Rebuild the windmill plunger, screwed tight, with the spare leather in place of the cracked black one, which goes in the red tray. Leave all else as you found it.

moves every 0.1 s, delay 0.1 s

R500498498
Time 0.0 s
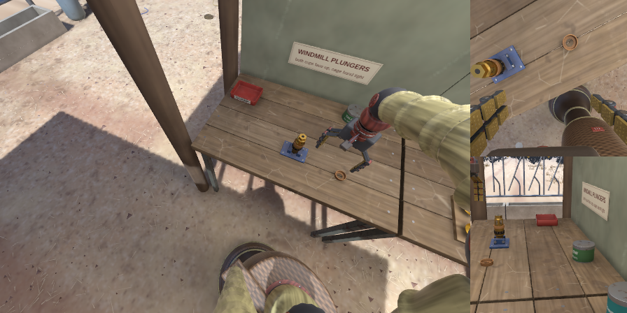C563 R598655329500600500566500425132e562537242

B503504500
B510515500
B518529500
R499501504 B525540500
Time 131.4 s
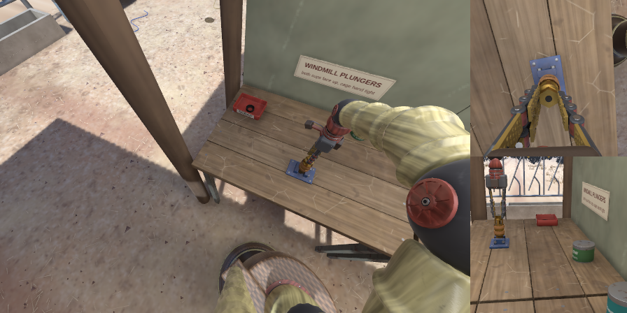C563 R584672337500600501441501419029e560544253

R500498499499526500500
R500498499499526500500
R500498499499527501500
R500498499500529501500
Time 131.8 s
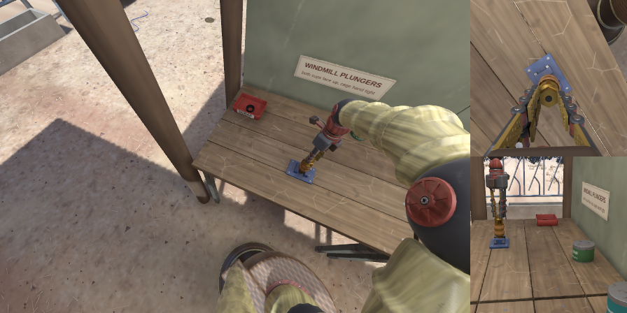C563 R584672337501600500417501445029e560545253

R500498499500529500500
R500498498501520499500
hold
R500498498500504500500
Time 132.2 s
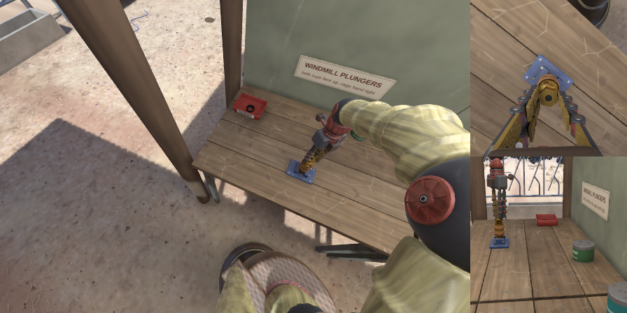C563 R584672337500600500404500473032e560545253

hold
hold
R500498498500502500514
hold
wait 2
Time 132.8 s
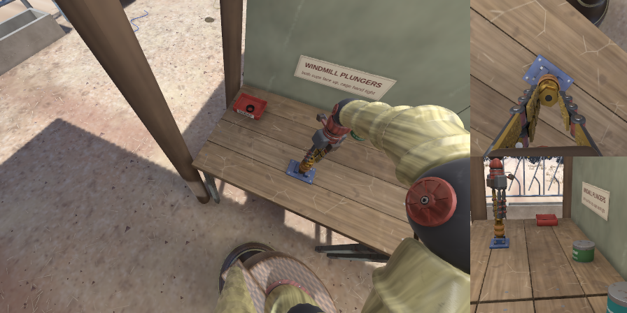C563 R584672337500600500403500475031e560544253

hold
hold
hold
hold
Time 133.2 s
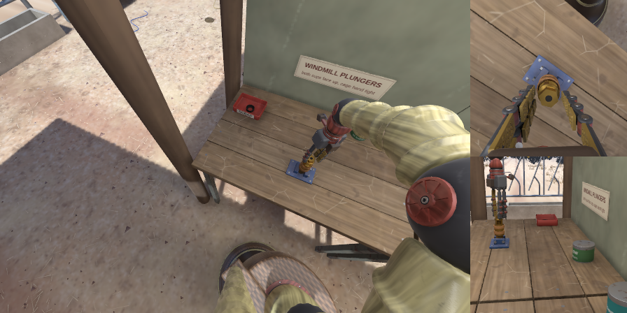C563 R584672337500600500403500476046e560544253

R500492499
R500481498500499500500
R499469496500488500500
R497462490500468500500
R495463484501453500540
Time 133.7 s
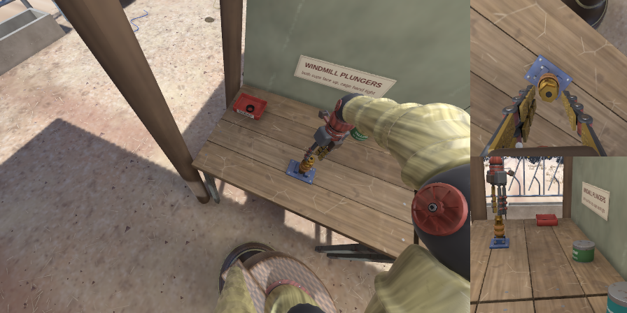C563 R584666337500600500404500471046e559542250

R494469478501447500540
R493477473500447500540
R492480471499448500540
R492483474499457500540
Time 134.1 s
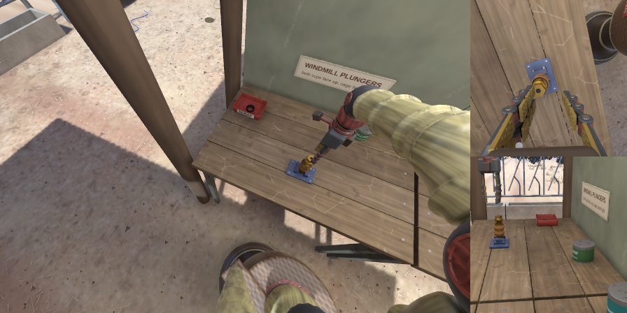C563 R582654329500600501445501416049e556537239

R494486479499471501540
R496491486499484501540
R499496493499494500540
R500498498500499500540
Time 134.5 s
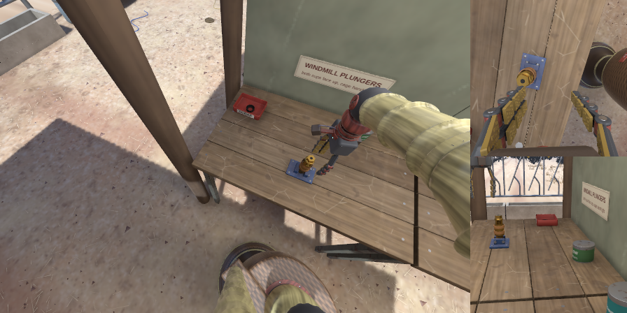C563 R580649321500600500487500401082e554534230

R500498499500500500540
hold
hold
hold
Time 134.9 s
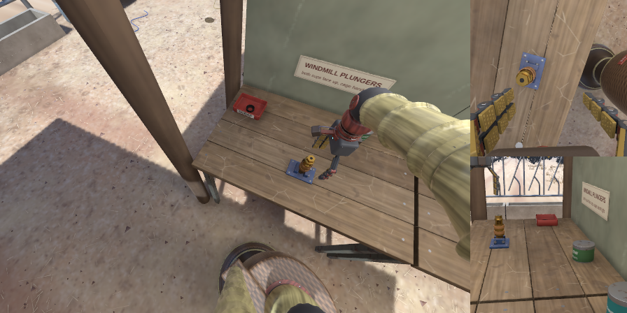C563 R580648321500600500489500401122e554534230

hold
hold
hold
hold
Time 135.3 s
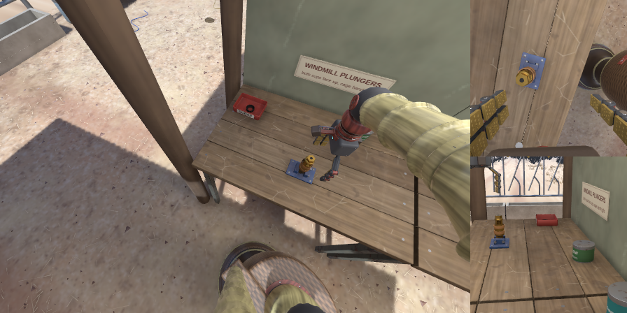C563 R580648321500600500489500401131e554534230

hold
hold
hold
hold
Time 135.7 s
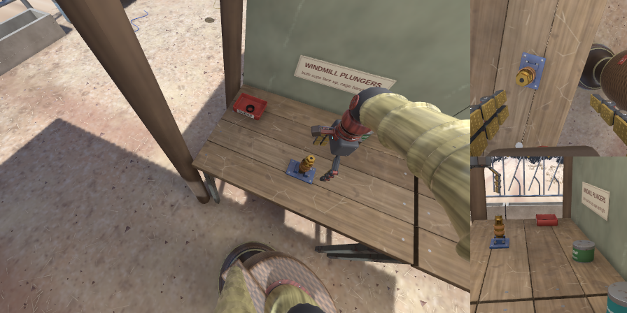C563 R580648321500600500489500401131e554534230

hold
hold
hold
hold
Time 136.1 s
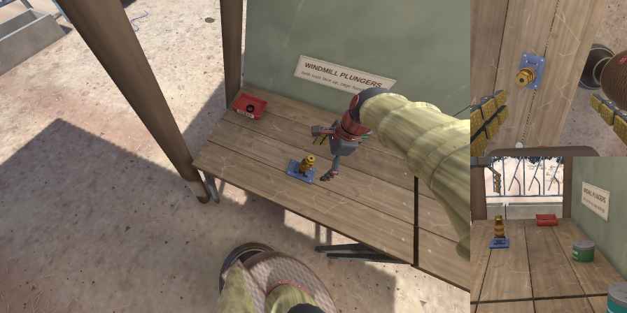C563 R580648321500600500489500401131e554534230

done
